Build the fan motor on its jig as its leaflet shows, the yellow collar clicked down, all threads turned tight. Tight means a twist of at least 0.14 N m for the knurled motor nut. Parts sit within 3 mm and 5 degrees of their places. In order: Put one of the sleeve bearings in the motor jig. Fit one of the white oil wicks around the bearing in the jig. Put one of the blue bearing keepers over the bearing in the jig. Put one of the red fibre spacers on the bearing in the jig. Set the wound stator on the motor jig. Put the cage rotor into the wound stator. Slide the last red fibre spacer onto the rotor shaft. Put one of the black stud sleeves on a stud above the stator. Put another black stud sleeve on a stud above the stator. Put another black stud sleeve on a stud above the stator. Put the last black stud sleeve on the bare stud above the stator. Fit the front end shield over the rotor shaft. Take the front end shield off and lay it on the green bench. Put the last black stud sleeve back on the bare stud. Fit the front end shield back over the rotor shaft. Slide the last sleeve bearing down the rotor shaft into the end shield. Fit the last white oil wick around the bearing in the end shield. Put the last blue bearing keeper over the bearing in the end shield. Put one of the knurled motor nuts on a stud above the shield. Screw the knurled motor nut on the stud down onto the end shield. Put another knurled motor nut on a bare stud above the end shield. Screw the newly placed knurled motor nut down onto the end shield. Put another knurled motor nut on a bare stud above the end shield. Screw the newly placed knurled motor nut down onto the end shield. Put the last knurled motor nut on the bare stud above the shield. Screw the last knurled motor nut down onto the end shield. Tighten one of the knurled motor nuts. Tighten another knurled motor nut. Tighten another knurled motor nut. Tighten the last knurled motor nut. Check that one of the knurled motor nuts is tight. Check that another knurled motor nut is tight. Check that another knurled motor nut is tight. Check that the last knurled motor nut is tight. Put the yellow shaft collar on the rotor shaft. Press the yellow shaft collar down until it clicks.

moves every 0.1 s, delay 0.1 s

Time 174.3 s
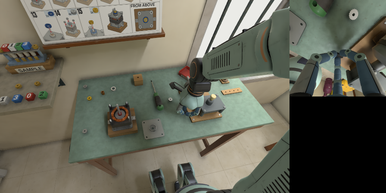C554 R550629327499600500593501536009t500489646i513507647m489506647e553508263

R518456493498503510500
R527457492497504514500
R533463492497505518500
R536471495497506520500
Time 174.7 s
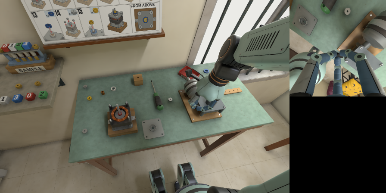C554 R561611324479598498593521530009t500489646i513507647m489506647e553506253

R536479497498507520500i497498498m503499498
R537488499498507520500
R538495501497508520500
R538503505497508520500i497499499
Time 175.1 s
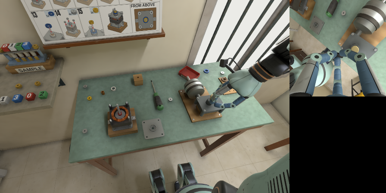C554 R576604323450587499585549520009t500489646i513506646m489506646e559508264

R537509507497508520500
R538516510496508520500
R538524514496508519500
R537534518496508519500
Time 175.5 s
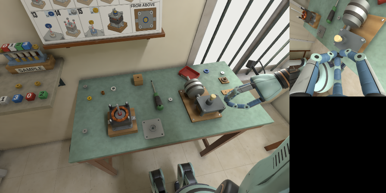C554 R591610327427568502568573507009t500489646i513506646m489506646e581518281

R534541519496508518500
R527545517496506514500
R518545513497504509500
R508536508499503505500
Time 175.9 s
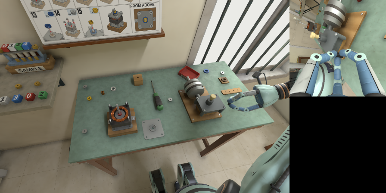C554 R603628335414551505551586498009t500489646i513506646m489506646e603538295

R503526503
R501513501
R500504500
hold
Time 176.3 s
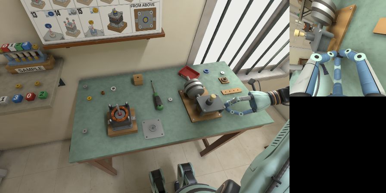C554 R604635336413550506550587497009t500489646i513506646m489506646e606543297

hold
R500504500
R500507500
R500507500
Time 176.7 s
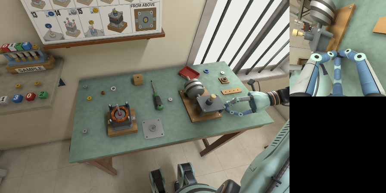C554 R604636336414550507550587497009t500489646i513506646m489506646e607544297

R500505500
R500504500
R501503500
R502503500i496500499m502500500
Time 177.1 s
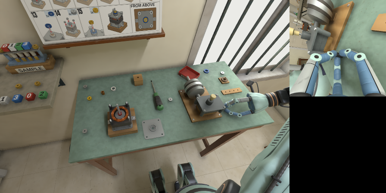C554 R604638336414550507550587497010t500488647i513505646m489505646e607545298

hold
R501503499i497500499
R501503499
hold
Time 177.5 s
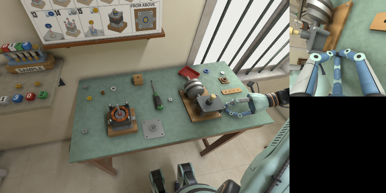C554 R605638335413550507550587497010t500486648i512505646m489505646e608545298

hold
Ri498501500m500500499
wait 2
Rt500502499i499500500m500500501
R500501500t500501500i500500499m500500501
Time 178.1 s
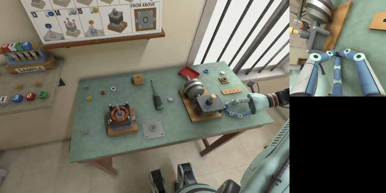C554 R605638335413550507550587497011t500485648i512505646m489505646e608545298

R499500500t500498500i502501500m498501501
R500500500t500496500i503502500m497502500
R501497500i503502500
R504493500
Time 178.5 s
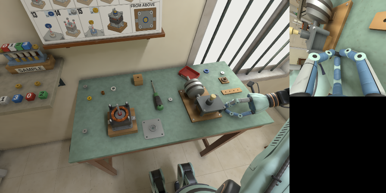C554 R605638335414550507550587497016t500482648i514506646m487506646e608545298

R506488500i500501500m498502500
R506483500t500501499i500501500
R505482500i499502501
R503483500m500501500
